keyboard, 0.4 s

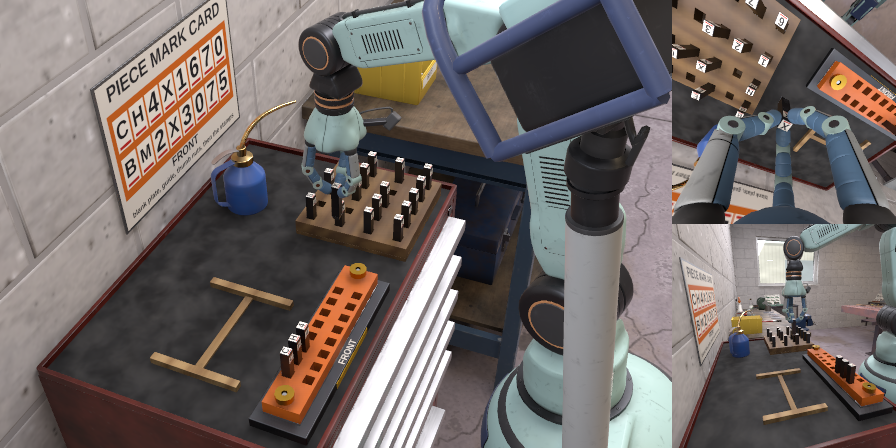R -16 774 1038, 0 100 0, -39 0 -92, 11, tips 0 -12 146, 13 6 146, -13 6 146. Base. Camera 933, -1 64 77, 100 2 0

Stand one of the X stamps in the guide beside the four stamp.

> a17 s92 x11 index -1 2 0 middle 1 0 0
